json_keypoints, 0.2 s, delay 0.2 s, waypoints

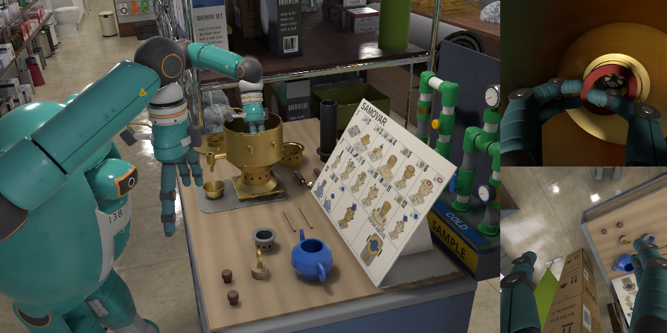R 410 -298 314, 0 0 -100, 0 100 0, 126, tips 0 -75 146, 12 74 147, -12 74 147. L 459 226 132, 8 -39 -92, -34 85 -39, 4, tips 0 13 129, 12 -9 131, -12 -8 130. Base. Camera 644 -956 727, -15 87 -46, 99 14 -7
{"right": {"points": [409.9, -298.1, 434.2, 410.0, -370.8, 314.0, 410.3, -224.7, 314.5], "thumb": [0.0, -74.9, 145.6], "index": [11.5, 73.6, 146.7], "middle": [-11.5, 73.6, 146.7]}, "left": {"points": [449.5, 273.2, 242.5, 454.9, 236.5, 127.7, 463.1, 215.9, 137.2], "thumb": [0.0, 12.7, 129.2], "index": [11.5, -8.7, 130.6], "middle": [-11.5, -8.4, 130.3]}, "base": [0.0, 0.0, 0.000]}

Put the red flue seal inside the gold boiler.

{"right": {"points": [409.3, -298.3, 434.9, 409.4, -371.0, 314.7, 409.8, -224.9, 315.1]}, "left": {"points": [449.4, 273.0, 220.6, 455.5, 234.6, 106.6, 462.3, 217.5, 114.5], "thumb": [0.0, 9.6, 127.4], "index": [11.5, -6.4, 129.4], "middle": [-11.5, -6.6, 129.5]}, "base": [-0.1, 0.1, 0.000]}
